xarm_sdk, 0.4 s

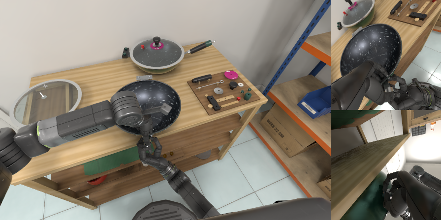R 389 4 59, 79 -1 61, 3 100 -1, 0, tips 12 37 106, 24 53 109, 6 44 76, -10 41 68, -21 40 61. L 367 -1 84, -35 -6 -93, -93 16 34, 48, tips 15 -17 124, 21 -78 125, 4 -83 125, -13 -75 122, -28 -90 109. Base. Head -10 52. Camera 65 -12 630, 60 -11 -79, -17 -98 0
right.set_servo_cartesian([388.6, 3.8, 58.7, -1.4, 52.6, -2.8])
right.set_gripper_position(0)
right.move_thumb(11.7, 37.4, 106.3)
right.move_index(24.0, 52.9, 108.5)
right.move_middle(6.5, 44.4, 75.6)
right.move_ring(-9.9, 40.6, 67.8)
right.move_little(-20.8, 40.2, 60.9)
left.set_servo_cartesian([367.3, -1.4, 83.6, 160.0, -6.4, -97.7])
left.set_gripper_position(428)
left.move_thumb(15.0, -16.7, 123.9)
left.move_index(21.0, -77.5, 125.4)
left.move_middle(3.6, -82.7, 124.7)
left.move_ring(-12.8, -75.5, 122.0)
left.move_little(-27.9, -90.3, 108.9)
base.move(0.0, 0.0, 0.0)
head.move(-9.9, 52.1)

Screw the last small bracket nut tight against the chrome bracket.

right.set_servo_cartesian([388.8, 3.9, 59.6, -1.3, 52.6, -2.7])
right.set_gripper_position(2)
right.move_thumb(17.4, 39.2, 104.5)
right.move_index(21.0, 50.9, 106.5)
right.move_middle(6.4, 44.3, 75.6)
right.move_ring(-9.9, 40.6, 67.2)
right.move_little(-20.5, 40.2, 61.1)
left.set_servo_cartesian([366.9, -1.3, 82.6, 159.7, -6.5, -97.6])
left.set_gripper_position(299)
left.move_thumb(14.0, -24.7, 123.9)
left.move_index(21.1, -73.0, 124.9)
left.move_middle(3.1, -79.4, 124.2)
left.move_ring(-12.8, -73.9, 121.8)
left.move_little(-27.8, -90.5, 109.0)
base.move(0.0, 0.1, 0.0)
